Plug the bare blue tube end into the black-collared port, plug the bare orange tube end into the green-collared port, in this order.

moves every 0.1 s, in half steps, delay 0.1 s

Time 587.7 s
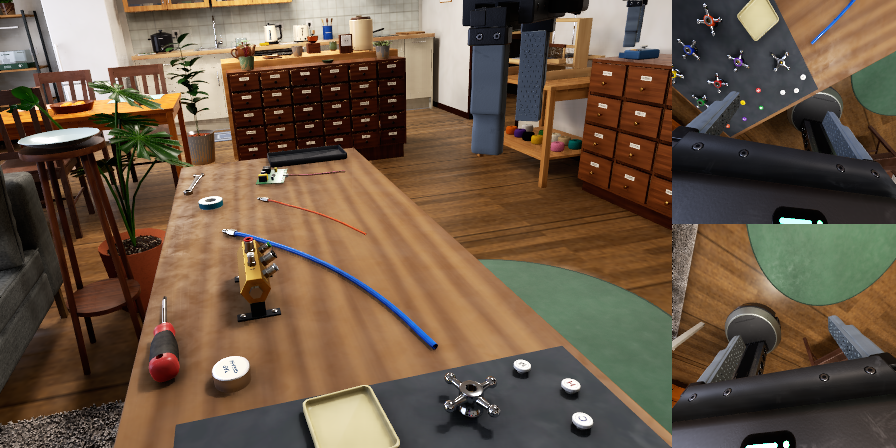C522 R654523525500600500554500584110e715445516 L536524351500600500554500584110e576443303

hold
L500500498
L499498494500498502500
L495496485503496504500
L491494473503494504500
L489494461505492505500
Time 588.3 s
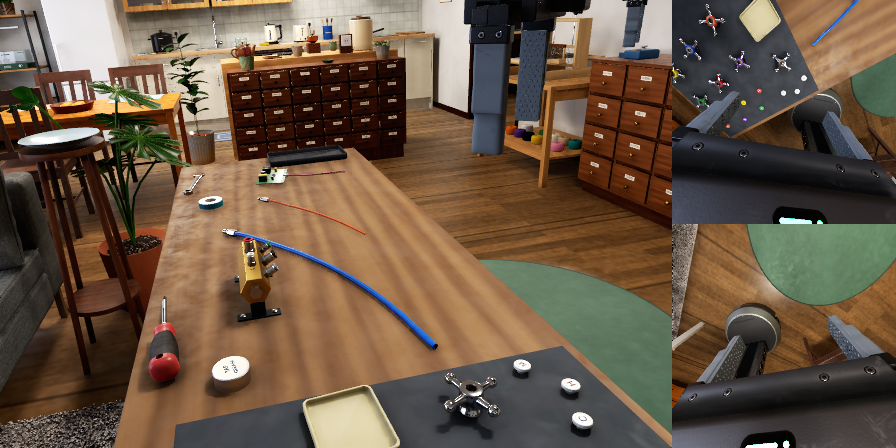C522 R654523525500600500554500584110e715445516 L536524349499600501552500585110e577443301

L486494452505490507500e521506456
L486496443505488507500e526508449
L487498437508486509500e527514443
L486504431510486509500e529524432
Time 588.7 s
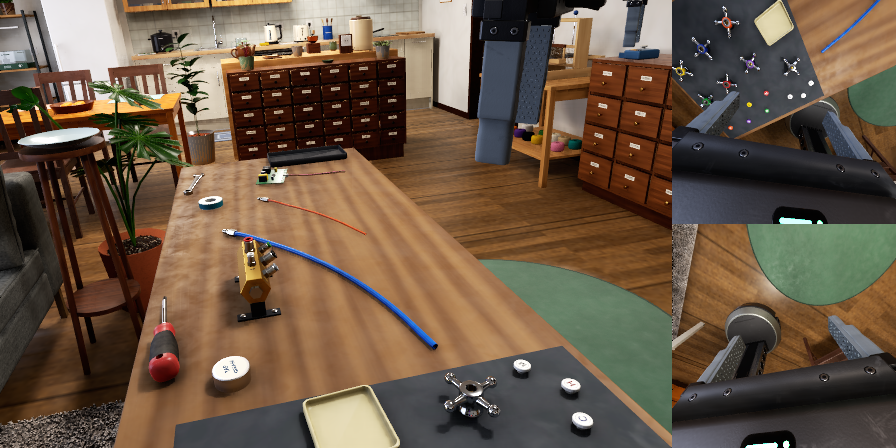C522 R654523525500600500554500584110e715445516 L533523340494600504547499588110e580445292

L488510427510484509500e530532428
L491518424512484508500e532540426
L494526428512484508500e532550424
L497536436514486508500e530562424
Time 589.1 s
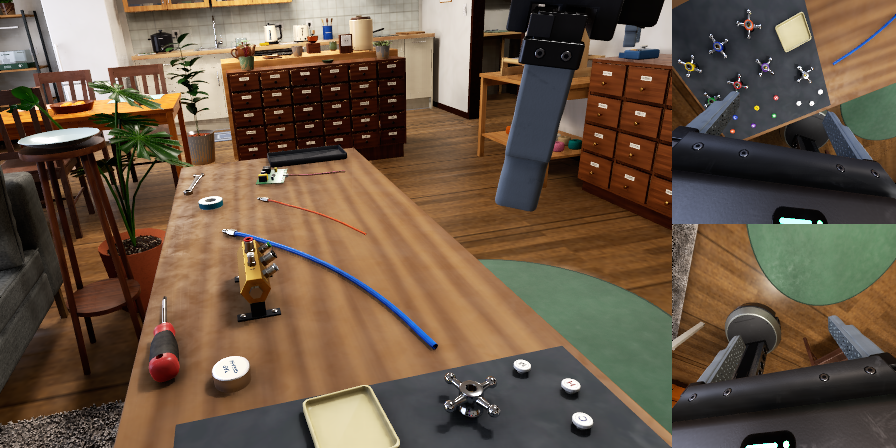C522 R654523525500600500554500584110e715445516 L530525323487598512536493593110e588454273

L499546447515488506500e524572429
L501558459515490506500e520580436
L502566473515492504500
L502574489514496502500
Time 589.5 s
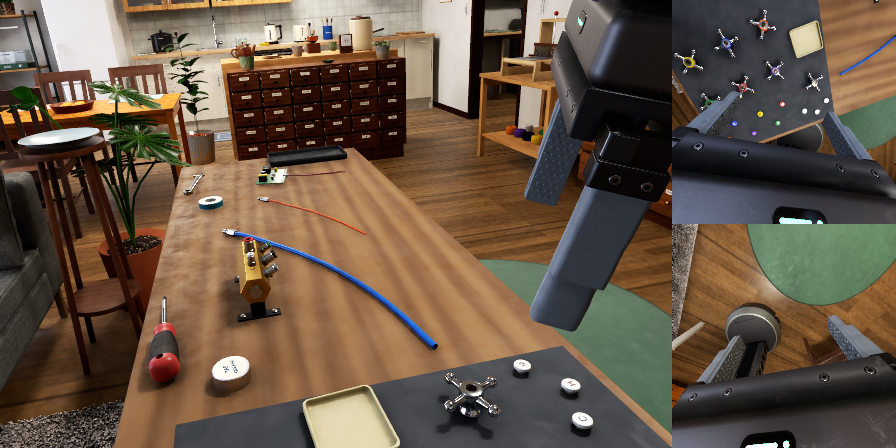C522 R654523525500600500554500584110e716445516 L530534314482596520529485595110e592466262

L502578510514498502500e494598466
L501578530514502502500e484598480
L500574549513506502500e474600492
L499570565511510502500e464598504
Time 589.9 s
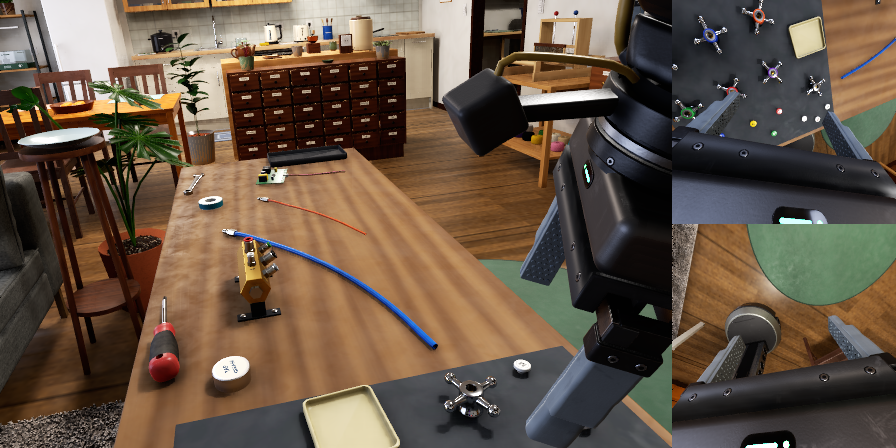C522 R654523525500600500554500584110e716445516 L531552316480593532528474592110e590492254

L498562584511514504500e455588520
L498552596509518505500e448580531
L499540604505520507500e444568542
L500528609504522511500e442554550
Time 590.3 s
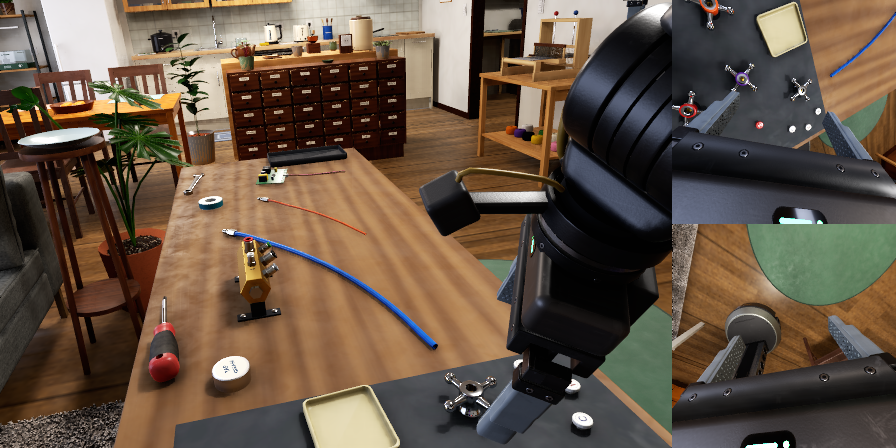C522 R654523525500600500554500584110e715445516 L530564334482590540539469587110e579509261

L499516612502524514500e439538559
L502506607500524514500e442528563
L504496605499526516500e442514567
L505492599497524517500e446502566
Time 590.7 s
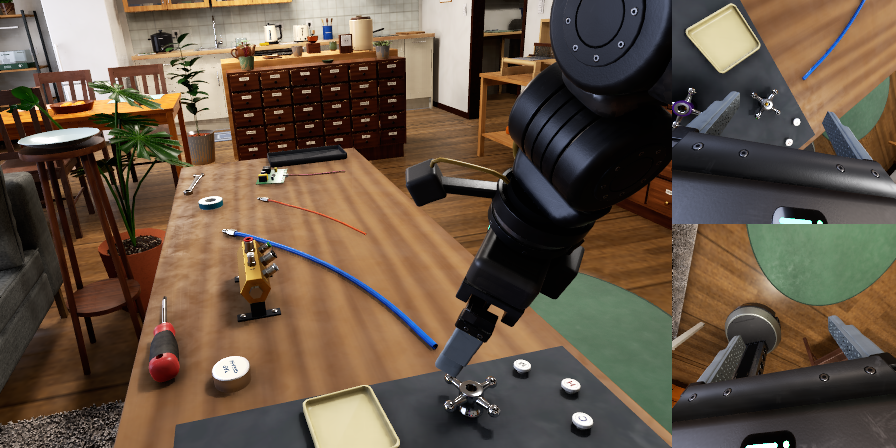C522 R654523525500600500554500584110e715445516 L530567357481587544556473578110e567515274

L503486591497524519500e451494567
L504482583497522519500e458488562
L506480572495520519500e463480557
L504478562495518517500e468478552
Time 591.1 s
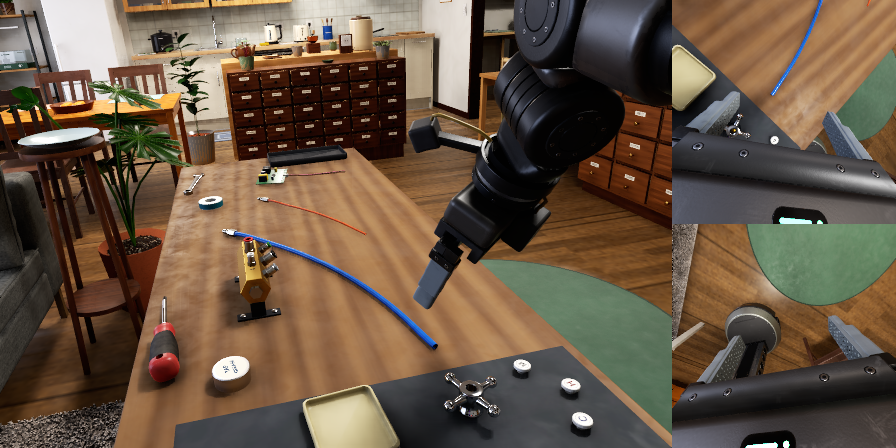C522 R654523525500600500554500584110e715445516 L531564375477586546571483568110e558513287

L503478552495516517500e474474549
L503482544494514515500e478480540
L502482536496510513500e483478533
L502486526496508511500e487484529
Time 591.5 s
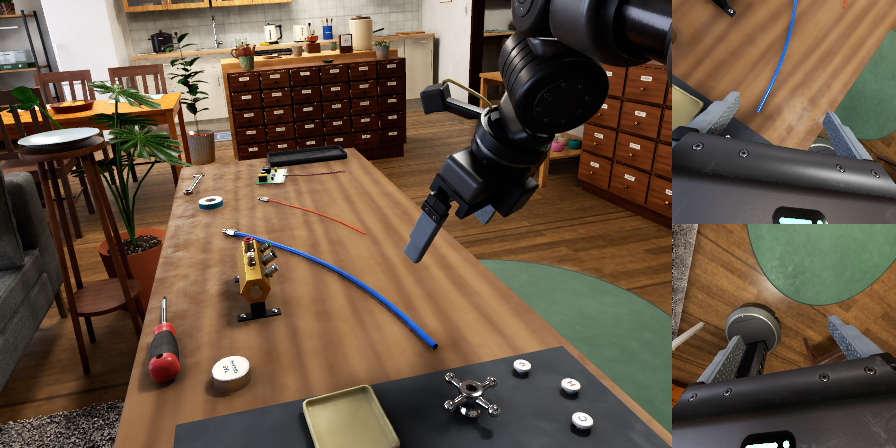C522 R654523525500600500554500584110e715445516 L532560386472585545580495560110e553508296

L501488518497506509500e491486518
L502494512499504504500
hold
hold
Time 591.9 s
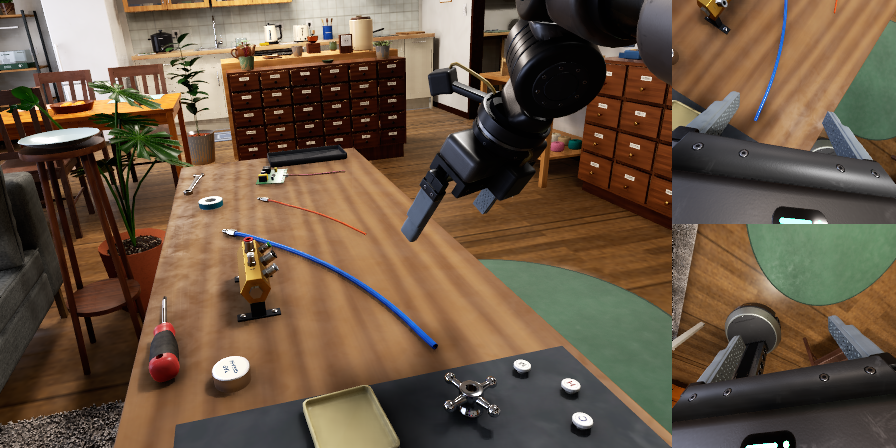C522 R654523525500600500554500584110e715445516 L532558389469584545582500557110e552506299

L498504511
L494508523500500500490e492492522
L489514544e488486539
L482518564500500500481e481490558
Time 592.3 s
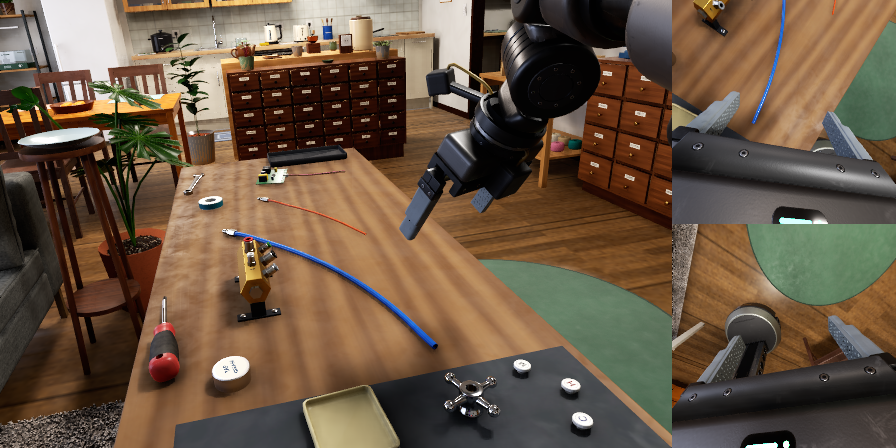C522 R654523525500600500554500584110e715445516 L531559393469584545582500557110e550505303

L480526583e477504579
L475530593500500502490e477512589
L476532597e481516592
L474532600500500500490
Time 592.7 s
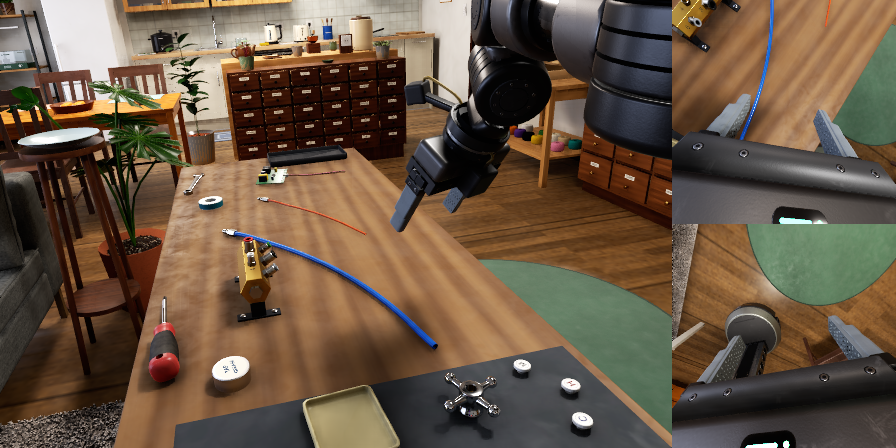C522 R654523525500600500554500584110e715445516 L526565410469584545582500557081e546506321

L474532600
L476532599500500500490
L476532599
L476530599502500502491
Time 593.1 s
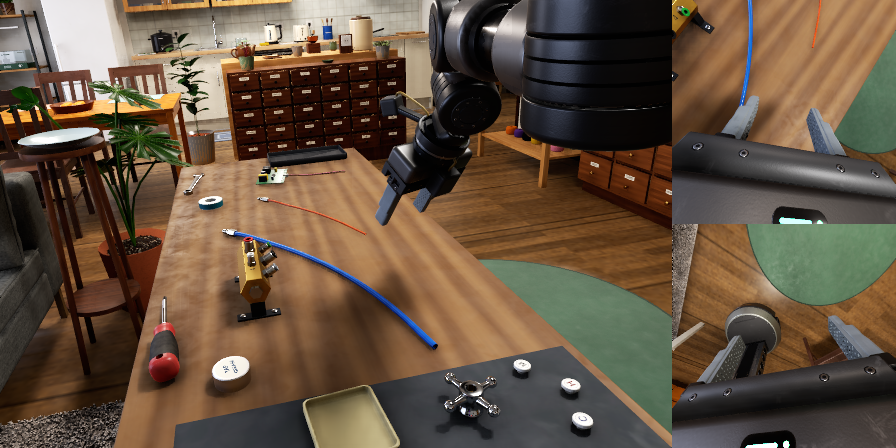C522 R654523525500600500554500584110e715445516 L521571431470584544582500557061e546510342

L474532598
L474532596500500502493
L474532588e527508601
L477534577500500500497
